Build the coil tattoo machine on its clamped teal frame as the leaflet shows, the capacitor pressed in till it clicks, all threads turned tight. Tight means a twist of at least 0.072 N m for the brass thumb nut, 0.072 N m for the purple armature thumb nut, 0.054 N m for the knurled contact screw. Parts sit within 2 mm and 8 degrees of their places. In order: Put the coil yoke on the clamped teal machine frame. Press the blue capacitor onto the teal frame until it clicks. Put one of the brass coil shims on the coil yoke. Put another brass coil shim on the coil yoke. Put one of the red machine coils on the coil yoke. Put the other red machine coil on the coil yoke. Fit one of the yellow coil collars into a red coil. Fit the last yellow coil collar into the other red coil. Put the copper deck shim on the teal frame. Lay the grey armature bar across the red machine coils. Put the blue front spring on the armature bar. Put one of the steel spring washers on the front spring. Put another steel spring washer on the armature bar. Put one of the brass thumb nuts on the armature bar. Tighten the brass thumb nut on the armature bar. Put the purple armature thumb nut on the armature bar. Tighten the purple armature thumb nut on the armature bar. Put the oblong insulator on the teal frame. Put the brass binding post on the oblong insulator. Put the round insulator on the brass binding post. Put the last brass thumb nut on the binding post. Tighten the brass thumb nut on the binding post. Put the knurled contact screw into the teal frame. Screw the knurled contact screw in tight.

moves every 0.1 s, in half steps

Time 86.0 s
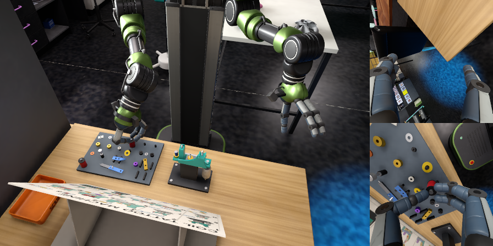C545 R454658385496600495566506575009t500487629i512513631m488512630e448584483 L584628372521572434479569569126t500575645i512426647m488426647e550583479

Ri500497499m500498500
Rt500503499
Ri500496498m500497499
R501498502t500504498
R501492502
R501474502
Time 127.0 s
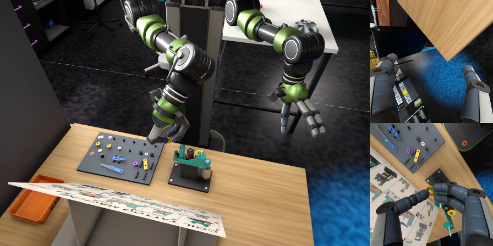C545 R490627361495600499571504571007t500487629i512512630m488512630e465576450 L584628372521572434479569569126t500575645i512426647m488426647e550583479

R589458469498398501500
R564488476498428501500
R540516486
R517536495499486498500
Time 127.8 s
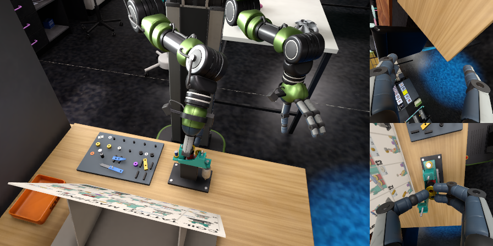C545 R504628355496600496529505595007t500487629i512512630m488512630e468575449 L584628372521572434479569569126t500575645i512426647m488426647e550583479

R497500503
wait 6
R497498503
hold
hold
hold
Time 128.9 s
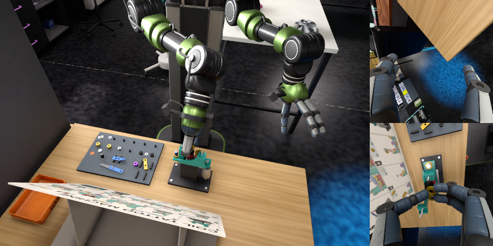C545 R504629356496600496530505595007t500487629i512512630m488512630e468575449 L584628372521572434479569569126t500575645i512426647m488426647e550583479

R499498503500510494500
R496500502498520490500
R496502502496528484500
R496504502496528484500
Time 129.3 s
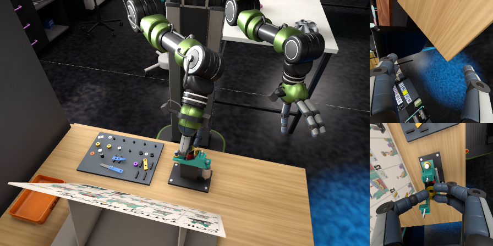C545 R504629355500600495538504592007t500487629i512512630m488512630e467575450 L584628372521572434479569569126t500575645i512426647m488426647e550583479

R497506503497520488500t500503498i500498501
R497508503
R499508503
hold
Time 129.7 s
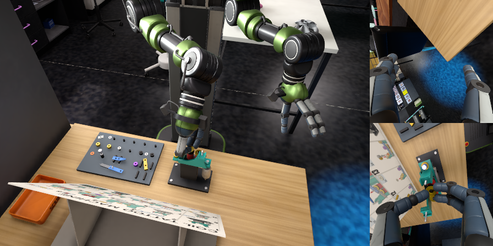C545 R503631356505600494546503589007t500488629i512512632m488512631e467576450 L584628372521572434479569569126t500575645i512426647m488426647e550583479

hold
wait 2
Ri500498498
hold
hold
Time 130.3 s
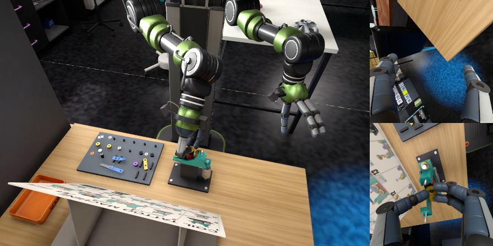C545 R504631355505600494546503589007t500488629i512512631m488512631e467576450 L584628372521572434479569569126t500575645i512426647m488426647e550583479

R500498500503500507500
R500500500505500513500
R502500499505500513500
R501504502
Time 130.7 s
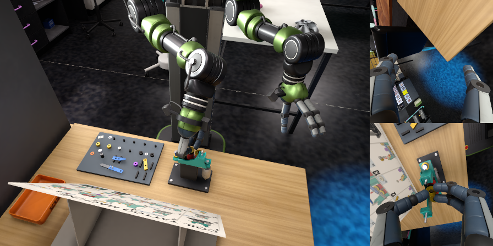C545 R504631355500600496546504589007t500488629i512512631m488512631e469574448 L584628372521572434479569569126t500575645i512426647m488426647e550583479

R499504503
R497504503
R497504503
hold
